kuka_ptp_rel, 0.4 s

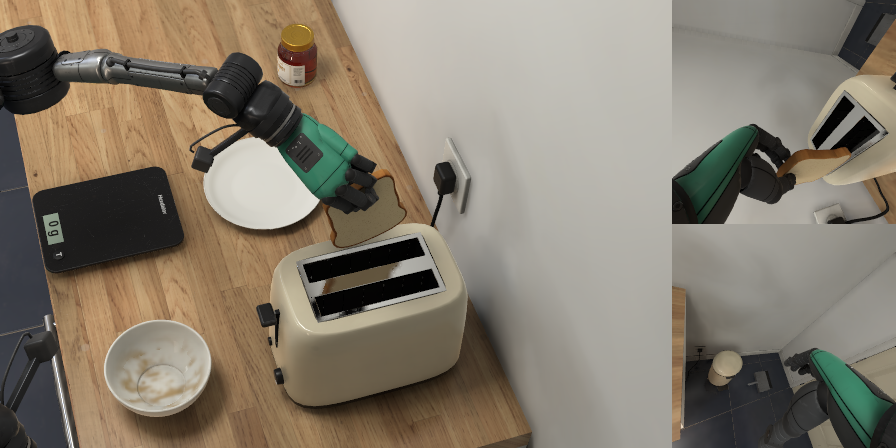R joints 124 18 -102 83 -93 76 -114, 540 12 352, 0 0 -100, 100 0 0, 96, tips 15 -12 123, 21 106 124, 4 106 125, -13 107 122, -28 104 102. L joints 77 80 -56 83 77 -53 -48, 570 565 320, 42 55 -72, -81 58 -3, 8, tips 15 -34 124, 24 -56 125, 6 -56 125, -10 -41 65, -22 -40 59. Torso joints 356. Camera 932 -283 1442, -26 55 -79, 89 46 3

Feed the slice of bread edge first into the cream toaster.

R: PTP_REL {A1 -0.15, A2 -0.02, A3 -0.10, A4 0.02, A5 -0.09, A6 -0.13, A7 0.07}
L: PTP_REL {A1 3.48, A2 -2.06, A3 -3.84, A4 -2.55, A5 2.19, A6 0.54, A7 -4.63}
L: GRIP(6.5)
SET_torso({t1 1.3})
